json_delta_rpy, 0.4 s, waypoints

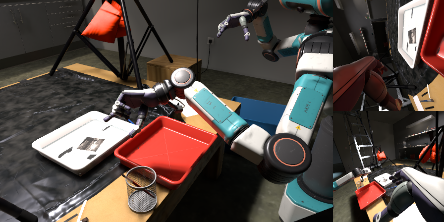R 479 -19 349, -27 72 -64, 83 51 22, 93, tips 15 -10 122, 21 103 119, 4 105 123, -13 105 119, -28 101 98. L 587 592 190, 10 84 -54, -99 3 -13, 54, tips 15 2 122, 15 -96 121, 6 -36 87, -8 -31 78, -18 -33 70. Camera 158 1019 558, 47 -74 -48, -85 -53 0

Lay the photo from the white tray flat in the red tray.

{"right": {"position": {"x": 0.1, "y": 0.1, "z": -0.1}, "rotation": {"roll": 0.0, "pitch": 0.0, "yaw": 0.1}}, "left": {"position": {"x": 92.2, "y": -22.9, "z": -28.0}, "rotation": {"roll": -25.2, "pitch": -1.2, "yaw": 11.6}, "grip": 0.57, "thumb": {"thumb_x": 0.0, "thumb_y": 0.1, "thumb_z": 0.0}, "index": {"index_x": 0.3, "index_y": 0.0, "index_z": -0.2}, "ring": {"ring_x": 0.0, "ring_y": 0.0, "ring_z": -0.1}, "little": {"little_x": 0.9, "little_y": 0.2, "little_z": 0.0}}}
